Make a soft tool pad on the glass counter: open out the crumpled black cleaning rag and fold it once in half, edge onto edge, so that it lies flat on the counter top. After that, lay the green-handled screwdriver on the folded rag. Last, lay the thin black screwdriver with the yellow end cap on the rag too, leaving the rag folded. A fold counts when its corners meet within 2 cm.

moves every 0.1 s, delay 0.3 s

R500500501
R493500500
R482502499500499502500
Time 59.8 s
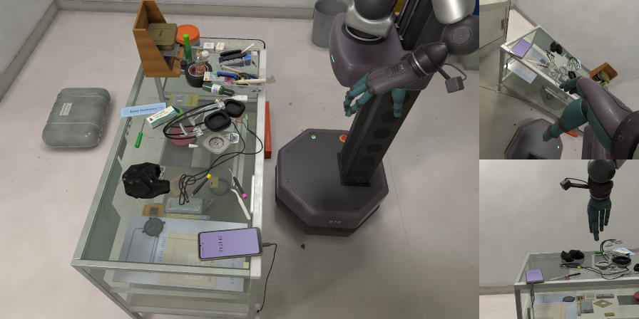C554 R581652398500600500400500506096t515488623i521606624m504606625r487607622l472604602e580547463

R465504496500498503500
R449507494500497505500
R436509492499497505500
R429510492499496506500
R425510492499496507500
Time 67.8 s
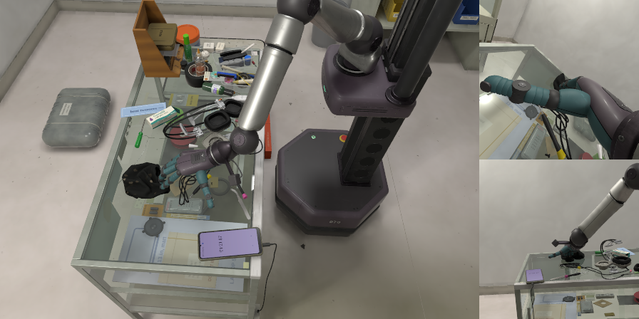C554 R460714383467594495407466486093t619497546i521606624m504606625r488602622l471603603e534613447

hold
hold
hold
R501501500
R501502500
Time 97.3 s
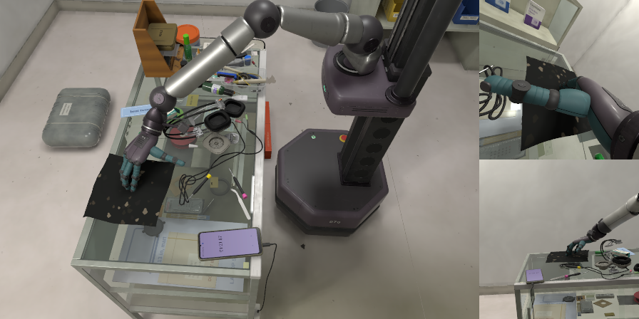C554 R430718395497597476444479420095t619497546i521606624m504610624r488603621l472586610e515634466

Rl501498501
Rl501497501
R501502502l501498501
Rl500503500
R501501502500501500500l500504499
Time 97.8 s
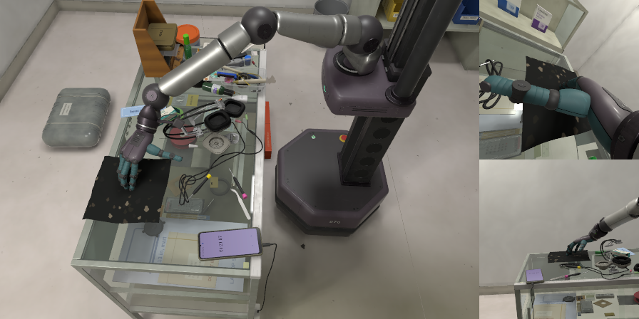C554 R428718396498597476449479417095t619497546i521606624m505610624r488603621l473584610e514638466

R501496502499506503500l500503500
R502490502498512506500l501497501
R503484501497518508500l501499500
R502480500497521510500l500502500
R500481500497522510500l501501500
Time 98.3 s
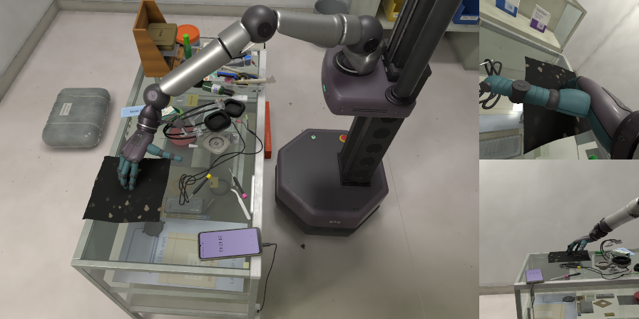C554 R428717396495597475446477419094t619497546i521606624m504607625r488602622l473585610e514635468

R497484498497522510500
R492487498497522510500l500501500
R489490497497522509500l501500500
R486493500499522506500e499505493
R484495502500523501500l501500500e508497467
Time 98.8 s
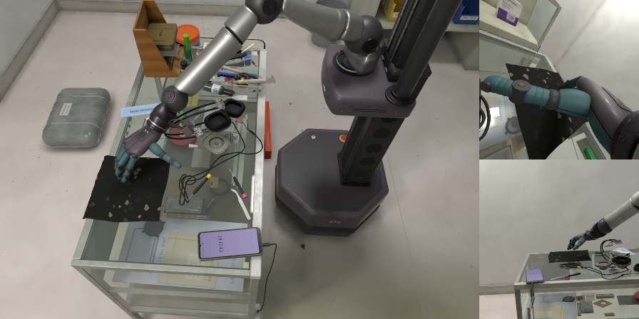C554 R426711395475594475429465439094t619497546i521606624m504607625r488602622l473585610e516626473

R482495503501523498500e517492447
R480492504501524497500e518496445
R479491504501524497500e512505458
R480491505502524497500
R481494505502524496500
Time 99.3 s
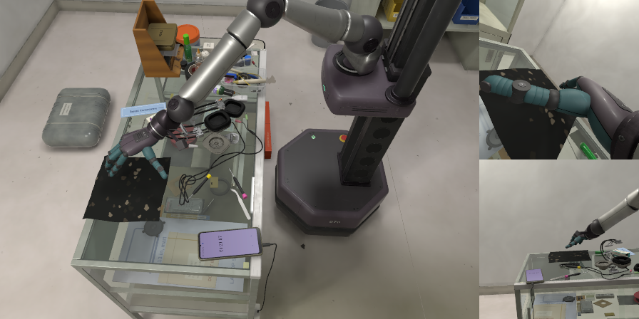C554 R419709396467593485415464463094t619497546i521606624m504607625r488602622l473586610e519625463

R483497506502522495500
R489497504501516496500
hold
hold
hold
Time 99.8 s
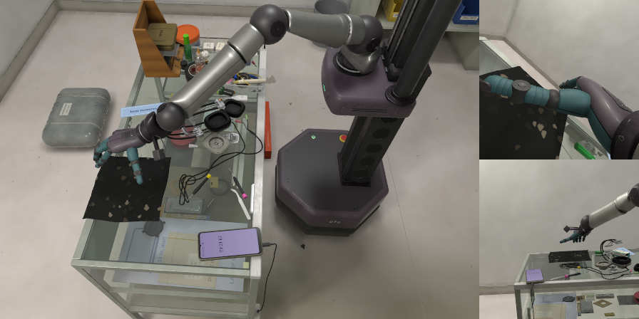C554 R411707398469595496406469489094t619497546i521606624m504607625r488602622l473586610e519632455

hold
hold
Rt501504500i500502499
Rt500530510i501509496m500508499r500503499l501501500
Rt487564520i503526485m500520496r499512497l499505499
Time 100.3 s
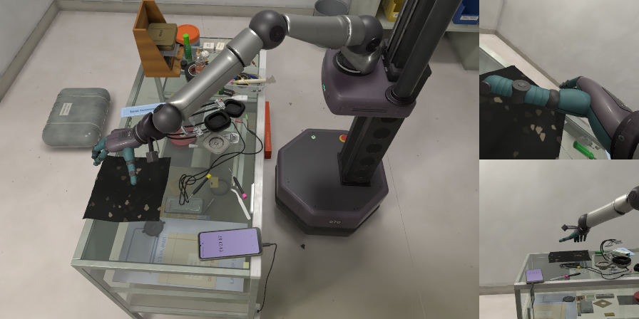C554 R411707398470595498405470493094t619497546i521606624m504607625r488602622l473586610e519633455

Rt459586524i505535476m500538484r497531487l494519492
Rt440576520i505529477m500536480r496532483l490531482
R501499501t450546510i503516484m500520486r496527481l490528480
Rt471520502i501505494m500510490l493518484
Rt490505500i500499500m500504496r499507494
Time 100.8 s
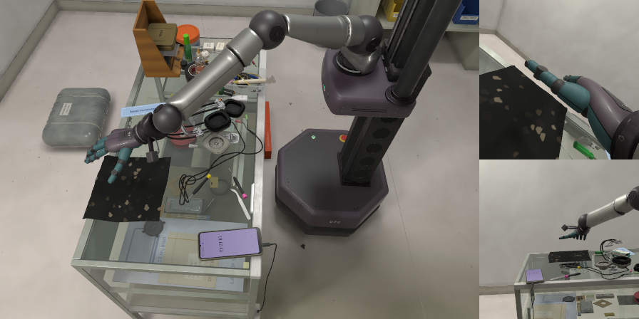C554 R411707398470595498405470493043t589582572i525638603m504643612r485630611l467604602e519633455

Rt498500501i499483511m501493505r500498502l498505494
Rt502497503i498460513m501467516r501480513l501493504
Rt504495504i497448505m501444512r503455514l504473511
Ri498459495m500448501r503448503l507456506
Rt502497502r503458493l506460496
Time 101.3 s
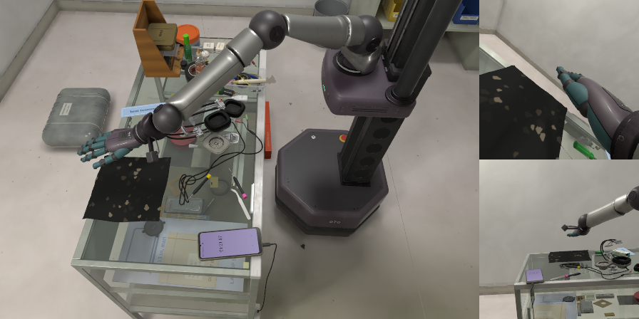C554 R411707398470595498405470493016t561600576i525623612m505640612r483637605l461619590e519634455

Rm500488496r501478492l503476492
Ri500497498m500494497
Ri500498498l500497498
R497503501500499501500m500498498
R488509501499496503500
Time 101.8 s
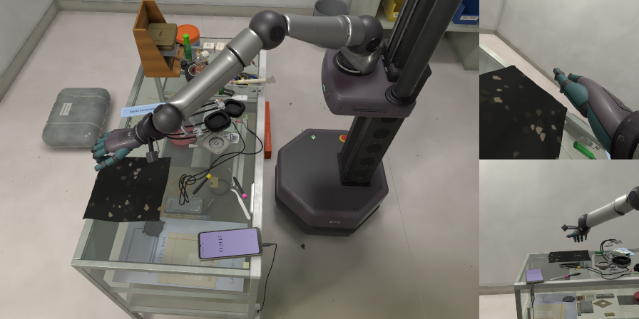C554 R411707398470595498405470493000t564596579i523582606m505586613r487579606l468569592e519634455

R478518500499493505500
R469525500499491507500
R467530500498491508500
R470532500498492508500
R477533501497494506500
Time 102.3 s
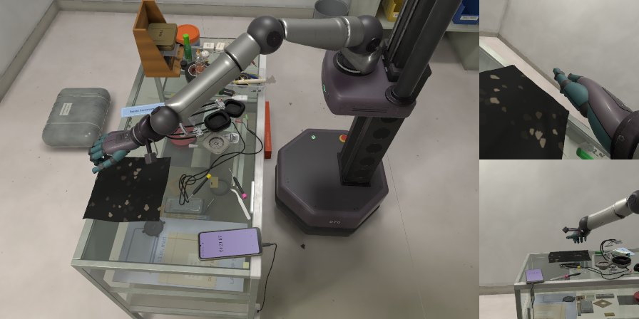C554 R405711398466594495407466487000t564596579i523580605m505584611r487578606l468568591e517641455

R485533501497496504500
R495530502497498502500
R504524503498500500500
R501499501500500500500
hold
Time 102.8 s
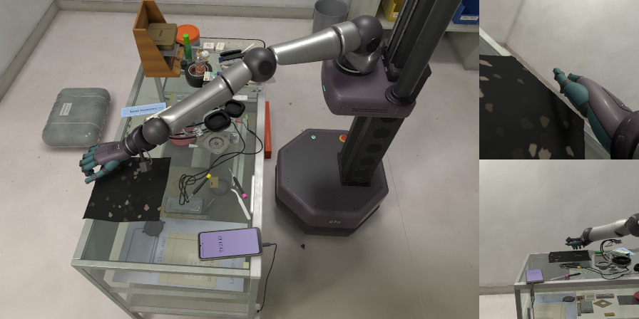C554 R396722397460591490411459481000t564596579i523580605m505584611r487578606l468568591e515663454

hold
R502501501
hold
R503499501
R505491501
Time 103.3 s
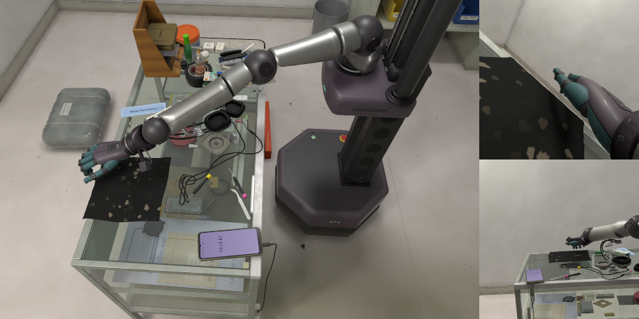C554 R396721397460591490411459481000t564596579i523580605m505584611r487578606l468568591e515663453

R508480501501501499500
R511464501501502499500
R514458502502503499500
R514460502
R511467501501502499500
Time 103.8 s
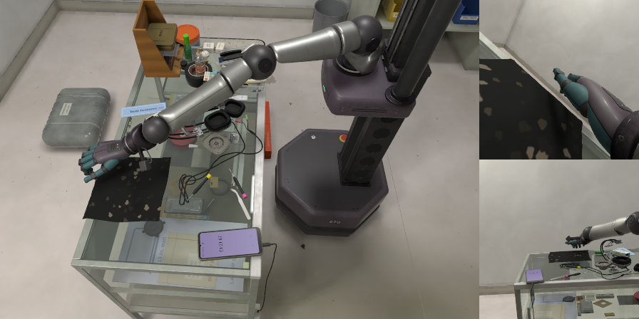C554 R397717397461592490410460481000t564596579i523580605m505584611r487578606l468568591e515656455

R508479501
hold
hold
hold
hold
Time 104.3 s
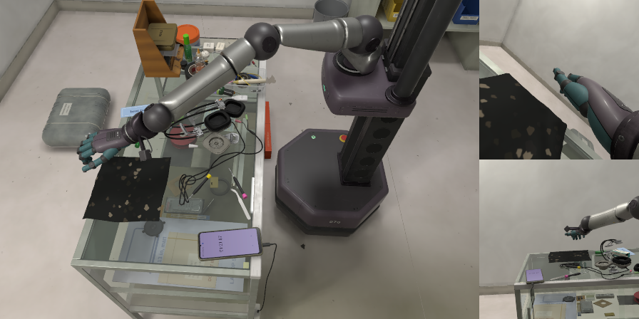C554 R401706397462592493409461483000t564596579i523580605m505584611r487578606l468568591e516643456

hold
hold
R500499502500501501500
R498500503500501502500
R496501504499501503500
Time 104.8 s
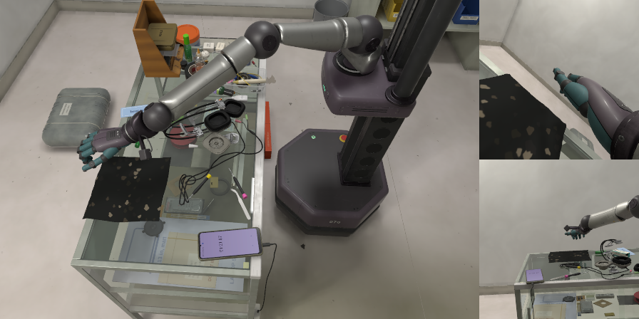C554 R401706397462592493409461483000t564596579i523580605m505584611r487578606l468568591e516642456

R494501505498501504500e502505493
R493501506498501506500
R492500506497501507500
R491500506497501508500
R490500506496500508500e504508489
